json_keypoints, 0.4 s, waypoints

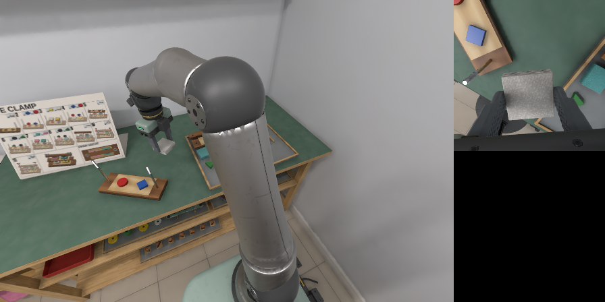R 527 146 957, 0 -1 -100, 65 -76 0, 57. Base. Camera 7 118 1393, 64 -28 -72, -39 -92 0
{"arm": {"points": [527.1, 146.5, 1076.6, 501.3, 175.0, 956.6, 551.7, 116.7, 956.7]}, "base": [0.0, 0.0, 0.000]}

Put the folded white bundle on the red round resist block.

{"arm": {"points": [546.1, 292.8, 1080.4, 517.9, 313.6, 960.5, 573.8, 272.8, 960.3]}, "base": [0.0, 0.3, 0.000]}
